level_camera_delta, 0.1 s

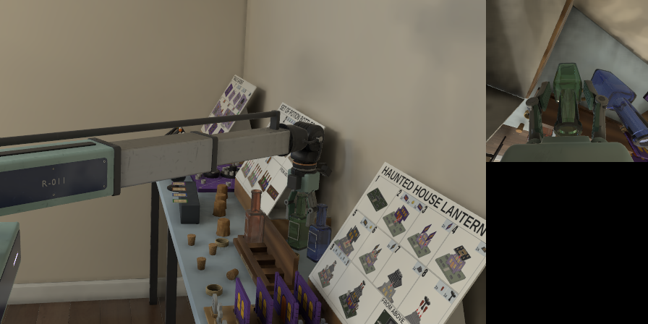R 185 547 1561, 0 100 0, 70 0 -71, 58. Base. Camera 1429, 1 25 97, 100 -5 0

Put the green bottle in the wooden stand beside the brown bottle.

R500500500500500500472 B500500500
